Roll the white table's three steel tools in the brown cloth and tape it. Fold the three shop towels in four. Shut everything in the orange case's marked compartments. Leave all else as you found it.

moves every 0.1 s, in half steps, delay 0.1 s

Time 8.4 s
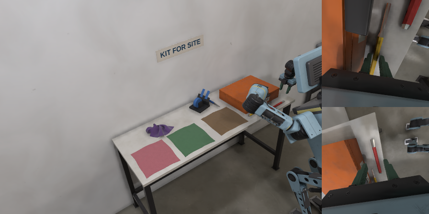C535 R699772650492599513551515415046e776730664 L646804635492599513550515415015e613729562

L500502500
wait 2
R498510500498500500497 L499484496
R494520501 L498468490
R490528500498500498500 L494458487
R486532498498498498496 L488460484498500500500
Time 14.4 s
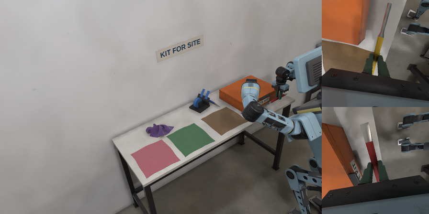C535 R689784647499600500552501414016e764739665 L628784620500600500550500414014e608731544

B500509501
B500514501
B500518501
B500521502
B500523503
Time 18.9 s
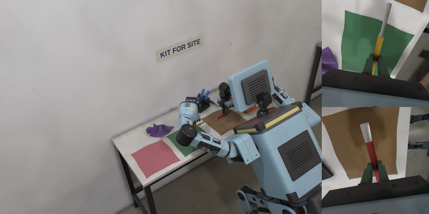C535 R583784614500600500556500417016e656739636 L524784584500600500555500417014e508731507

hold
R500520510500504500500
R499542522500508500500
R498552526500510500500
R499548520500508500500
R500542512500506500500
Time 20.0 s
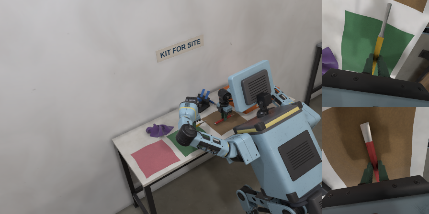C535 R583801620500600500550500414016e657748640 L524784584500600500555500417014e508731508

hold
hold
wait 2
R500500500
R500504500
R500506500
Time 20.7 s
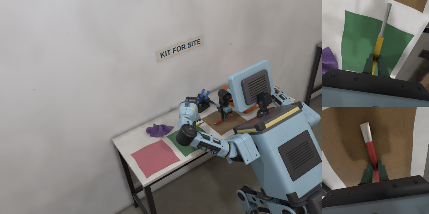C535 R583801620500600500550500414016e657748640 L524784584500600500555500417014e508731508

R500506500
R502506500
R502506498
R500506498
R500506500
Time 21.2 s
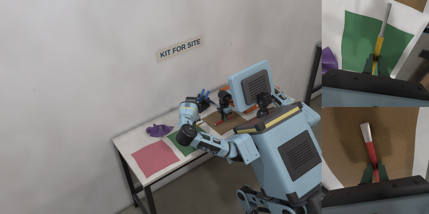C535 R583803620500600500550500414016e657749641 L524784584500600500555500417014e508731508

R500498500
hold
hold
hold
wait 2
R500500500500500500515
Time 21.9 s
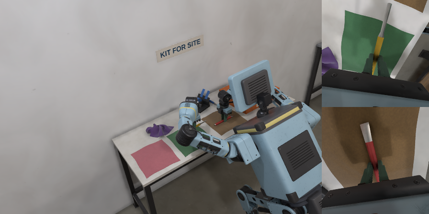C535 R583803620500600500550500414016e657749641 L524784584500600500555500417014e508731508

hold
hold
hold
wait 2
R500464500 L504498503500504500500
R502428500 L510498503500506500500
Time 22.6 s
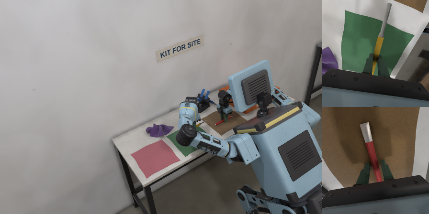C535 R583803620500600500550500414031e657749641 L524784584500600500555500417014e508731508

R506414503502498500500 L516498504500508500500
R513424506502494498503 L521500505500506500500
R524432514502488498500 L531502509500504500500
R533440521502482498500 L541502510
R543452525503476496500 L549500512500502500500
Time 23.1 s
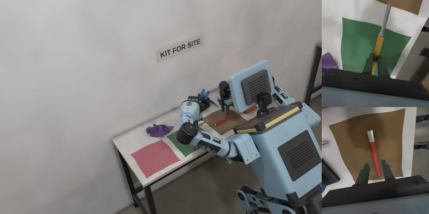C535 R585784622500600501554501416034e659740639 L528785586500600500551500414014e509729510

R548456528503474496500 L553500512
R550462532503472496500e542484506 L556502515
R549466534503472496500 L556504517
R550474532505470497500 L556504521
R549482534505470497500 L557506525e520490543
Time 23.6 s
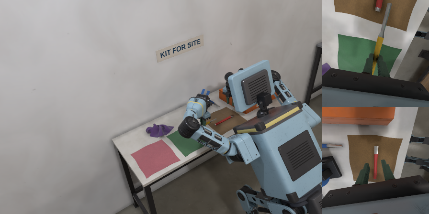C535 R599771630503600504575501433034e672736641 L544786590500600500550500413014e514723519

R549490536507470497500 L558506529e517498549
R549494536507470497500 L556508531e512510554
R544494531507472497500 L550506530e506520554
R542494531505474497500 L546508527e495542558
R537496526505478497500 L541506522e478582563
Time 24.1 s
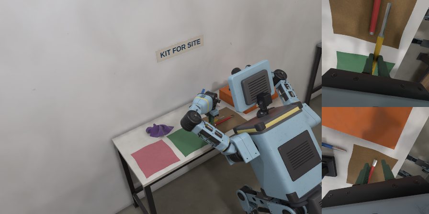C535 R611769639503599510589502454034e682738643 L558788597500600500550500413014e517725531

R529498521504482499500 L526506518500498500500e470610562
R522498515502486498500 Le480580537
R520496515502488498500
R520496513502488498500 L500496500502498500500
R515498510502492500500 L502498500
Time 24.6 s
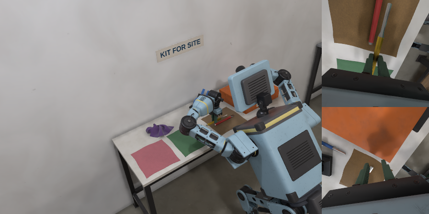C535 R618768644503599514595501470034e689739644 L564789601500600500550500413014e512743542

L500500500500500500500
hold
hold
L482480483
L462464468
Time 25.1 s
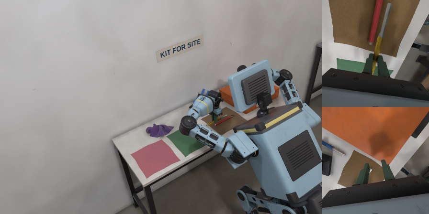C535 R620768646502599515596502473034e691740645 L564789601500600500551500414014e512743542

L453456461
L455458461498502500500
L456460459e486484445
L456464457e487484441
L455468453e488482433
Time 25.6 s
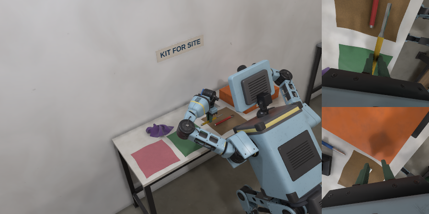C535 R620768646502599515596502473034e691740645 L551778590500600500550500413014e507739525

L453474450e490486432
L452478446e491490426
L452480444e491498428
L452480444e495498428
L452484444e496504431
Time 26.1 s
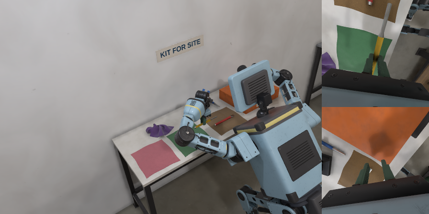C535 R620768646502599515596502473034e691740645 L538771576500600500550500413014e505737506

L457484449e499504439
L462486456e500506449
L474490470e501504466
L485494481e501502480
Le500502490
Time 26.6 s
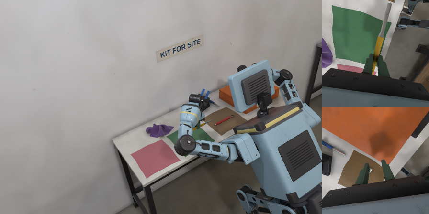C535 R620768646502599515596502473034e691740645 L529768564500600500550500413014e505738494

L498498498
hold
hold
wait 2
Le505490495
hold
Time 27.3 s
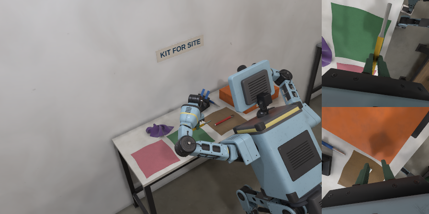C535 R620768646502599515596502473034e691740645 L528768564500600500550500414014e505738493

hold
hold
hold
L503498509502500500500
L512494524504498503500
L525490546507496505500
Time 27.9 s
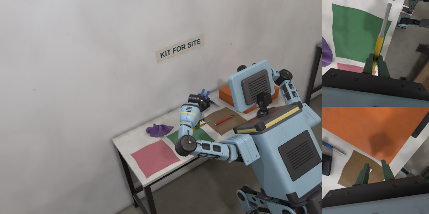C535 R620768646502599515596502473034e691740645 L528768565500600501550501414014e506737493

L538486567513496508500e513468550
L550486581515498508500e516466565
L563490589517498509500e523462574
L573494590519500511500e531462578
L578496585519502511500e535466578
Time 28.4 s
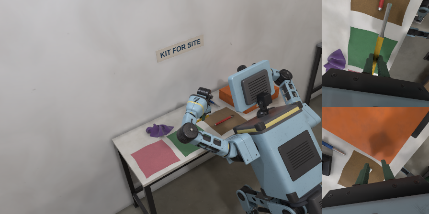C535 R620768646502599515596502473034e691740645 L543765587490599514552517416014e511726513

L578500575515502508500e535472574
L572502562513504506500e533478564
L559502548511504506500e529484549
L544502531510504503500e521488534
L524502516
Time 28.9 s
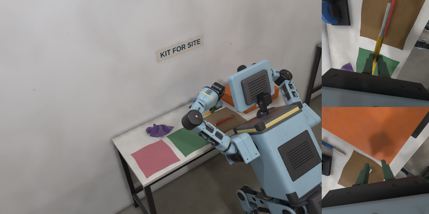C535 R620768646502599515596502473034e691740645 L560766602485596524548528417014e518721527

hold
hold
hold
hold
B500499500
L500498500 B501495500
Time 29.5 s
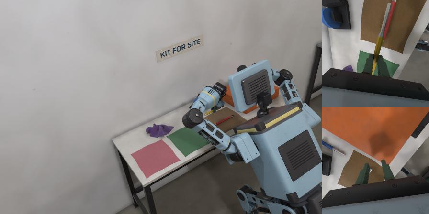C535 R620768646502599515596502473034e691739645 L561767603485596525547530417014e520720529

B501488500
B502481500
B503475500
R502500500 B504470500
B504467500
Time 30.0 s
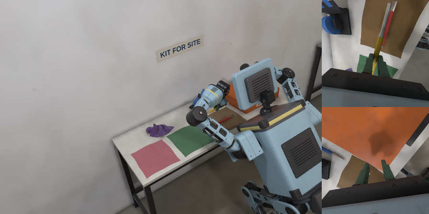C535 R627768651502599515596502473034e697739649 L568766608485596526547530417014e526720533

B504466500
B503467499
B503469499
B503473500
B503478500
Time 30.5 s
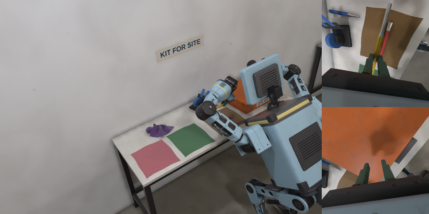C535 R642768662502599515596502473034e711739659 L583766619485596525547530417014e540720544

B502483500
B501490500
hold
hold
hold
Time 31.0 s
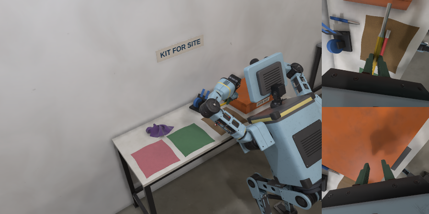C535 R647768665502599515596502473034e718739664 L588766623485596525547530417014e546720549

hold
hold
L495532483491500495500
L489566468481500489500
L486580461476500486500
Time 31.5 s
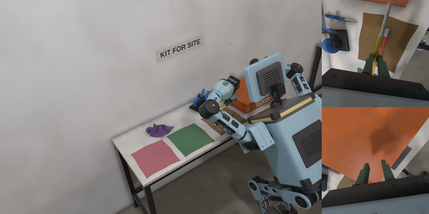C535 R647768665502599515596502473034e717739664 L587771620488597521548524416014e545721548

L486578461476500486500e470544499
L489574466479500489500e471544502
L490574470481500491500
L493564479487500494500
L496552487493500495500
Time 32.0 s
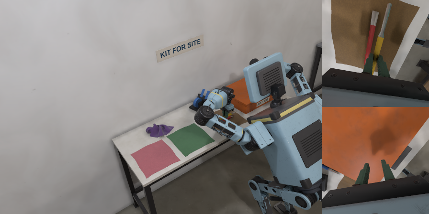C535 R647768665502599515596502473034e718739664 L584793611499600501550502413014e537733548

L499534494
L500520498
L500508500
hold
hold
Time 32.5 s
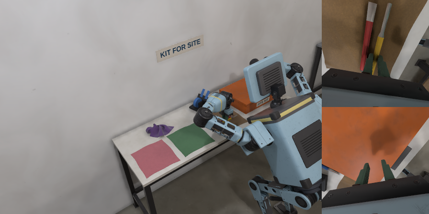C535 R647768665502599515596502473034e718739664 L584799610500600500550500413014e536735548

L500510502
L499520504
L500516502
hold
hold
hold
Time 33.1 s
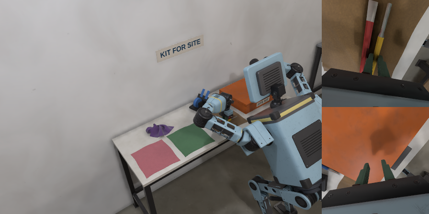C535 R647768665502599515596502473034e718739664 L584802610500600500550500413014e536736549

L500502500
L500506500
L500508500
L502506500
L502506500
L500508500e497510504
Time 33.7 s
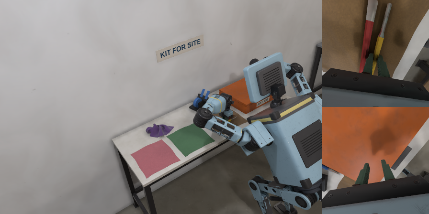C535 R647768665502599515596502473034e718739664 L584803610500600500550500413014e536737550

L500508500
L500498500
hold
hold
hold
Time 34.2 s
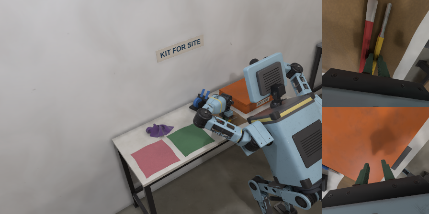C535 R647768665502599515596502473034e718739664 L584804610500600500550500413014e535738550

hold
hold
L500500500500500500515
L498500500500500500506
hold
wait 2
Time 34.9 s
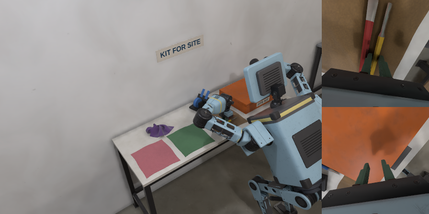C535 R647768665502599515596502473034e718739664 L584804610500600500550500413020e535738550

hold
R494500499 L500480498
R488500500 L498458498
R484500500502496500500 L495450495
R480500497502492500500 L487454490498500500504
R470498495504486499500 L475458480
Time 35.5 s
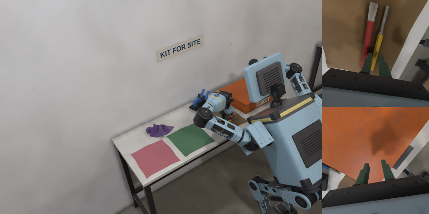C535 R645768665502599515597502474034e716739664 L583797610500600500550500413020e536735548

R462498494508480499500 L464462472500500500506
R455498491510474500500 L453468464
R453498491510470500500 L448472460500500500504
R453496491510468500500 L444472459
R451496490510468500500 L440472456498500500503e483522441
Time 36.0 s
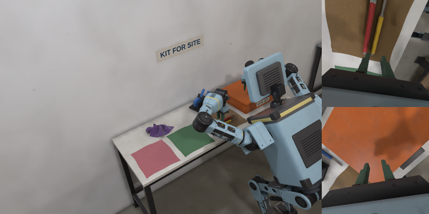C535 R633767663499597523600502497034e705738663 L571786601500600500550500413031e532735531

R451498488512470500500 L440474454e484526443
R451498490512470500500 L440474454500500500503e488524444
R449498490510470502500 L444474457e492522446
R447500492510472502500 L447476462500498502503
R442506495510476502500 L455480467498498502500
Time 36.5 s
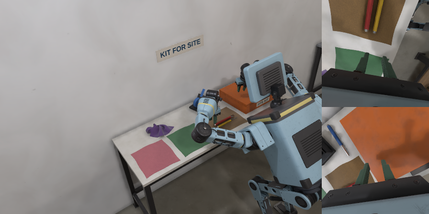C535 R620767660491595531597501525034e695737660 L556779589501600500550500413040e530742516

R438508497510478503500 L464484472
R434512496510480503500 L474490482
R434514498510482503500 L485494490
R432514498509484505500
R434512498509484505500 L498500500
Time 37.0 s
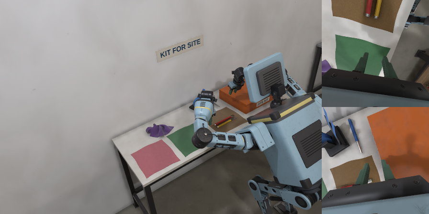C535 R604769659483592536591500542034e686738657 L549776584500600500550500414040e529744512

R439512499509486505500 L500500500
R448510498507488505500
R462506498506490503500
R478504499504494503500
R490502500
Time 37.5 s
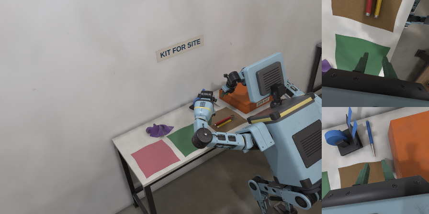C535 R589772658475588540585500553034e676740653 L548776584500600500550500414040e529744512

hold
hold
hold
R500502500497512506500
R500502500492526511500
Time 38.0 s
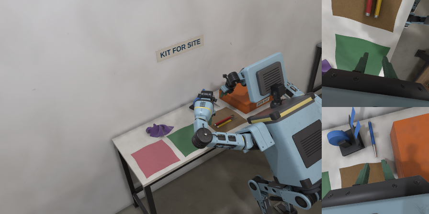C535 R588772658474588541585501553034e675740653 L548776584500600500550500414040e529744512

R500502502490532515500
R500502502492534515500e502494498
R502504502492532515500
R500502500492532515500
R500504502490532515500
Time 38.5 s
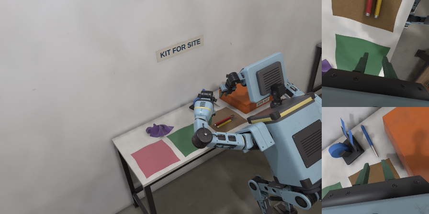C535 R588773659474588541595516525034e676740653 L548776584500600500550500414040e529743512

R500504502492532515500
R502504502492532515500
R502502502492532515500
R500502502490532515500
R500502502490532515500
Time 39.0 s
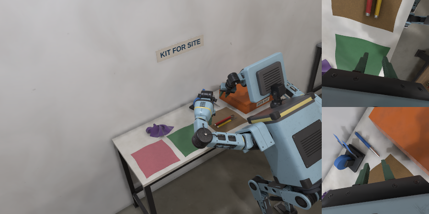C535 R588774660475588541594532490034e676742653 L548776584500600500550500414040e530743512

R500504500492532515500
R500504500492532515500
R500504502492532513500
R500502502492530513500
R500504502492530515500
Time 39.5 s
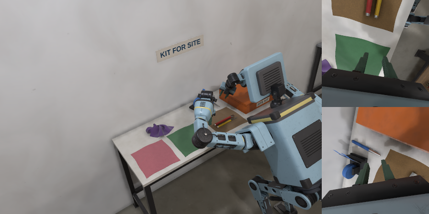C535 R588775660475588541582542461034e675743654 L548776584500600500550500414040e530743512

R499504504492530515500
R497506504492530515500
R498506502494528515500
R498506502494528515500
R498504502494528515500
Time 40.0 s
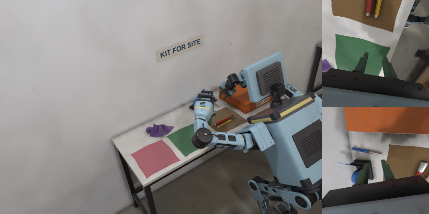C535 R588776660474587542564548440034e675744654 L548776584500600500550500414040e530743512

R497506504492528515500
R497506504492528515500
R499506504494530515500
R500504502494530513500
R498506502494528513500
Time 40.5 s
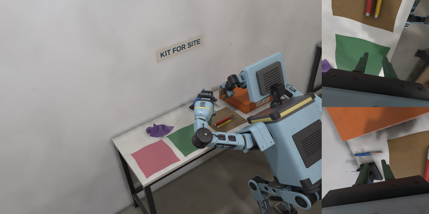C535 R587777661473586543538550422034e675746655 L548776584500600500550500414040e530743512

R498506502492528515500
R498506502492528515500
R497506504494528515500
R497506504494528515500
R497506504494528515500
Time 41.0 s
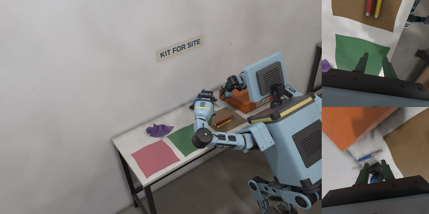C535 R586779662473586544509548413034e675748655 L548776584500600500550500414040e530743512

R497508504492528515500
R495510503492528515500
R495510505494528515500
R495512507494528515500
R495512507493526517500
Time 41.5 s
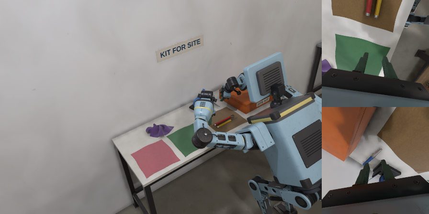C535 R585782663472585545476540411034e674751656 L548776584500600500550500414040e530743512

R495510507493526517500
R497510506492528515500
R495512505492528515500
R495512505494526515500
R495512507494526515500
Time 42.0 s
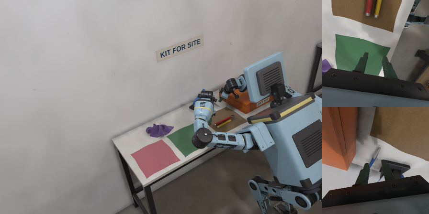C535 R584785665471584547449528418034e673754656 L548776584500600500550500414040e529743512

R497512508491528517500
R495510505491526517500
R497508506494524513500
R497508506494522511500
R497508504497514508500
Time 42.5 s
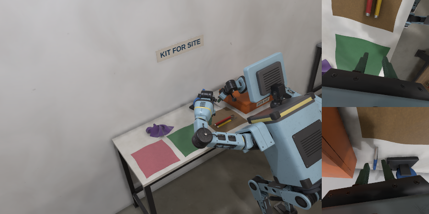C535 R583787666471583548430515430034e673757657 L548776584500600500550500414040e530743512

R498504502499508506500
hold
hold
R489516517495510505500
R479534531492520511500
